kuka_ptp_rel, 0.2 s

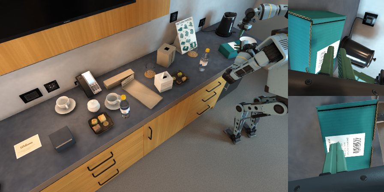R joints 128 8 -110 70 107 -78 -39, 579 -34 164, -1 -1 -100, -99 -11 1, 0. L joints 49 21 -55 130 -19 -87 -38, 482 78 125, 87 -7 -48, 48 -5 88, 10. Torso joints 399. Base. Camera -530 1376 1082, 60 -23 -76, -36 -93 0

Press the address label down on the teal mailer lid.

R: PTP_REL {A1 -3.83, A2 -4.97, A3 -1.61, A4 -6.55, A5 -0.27, A6 2.10, A7 2.55}
L: PTP_REL {A1 4.71, A2 4.39, A3 9.40, A4 1.37, A5 20.53, A6 -4.05, A7 -6.92}
